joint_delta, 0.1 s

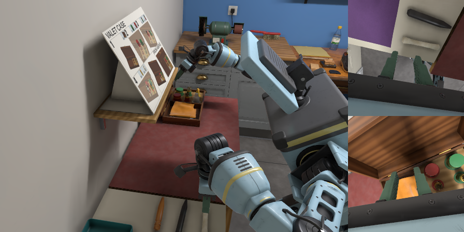R joints 125 69 -69 86 -100 77 -150, 628 -490 198, 58 3 -82, -18 -97 -16, 32. L joints 154 67 -103 122 108 -98 55, 416 321 152, -1 1 -100, 1 -100 -1, 34. Torso joints 307. Base. Camera 430 918 818, 13 -84 -52, -99 -16 2

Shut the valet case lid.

R529478485471461430508500 L499500499499499501499500 B500500500
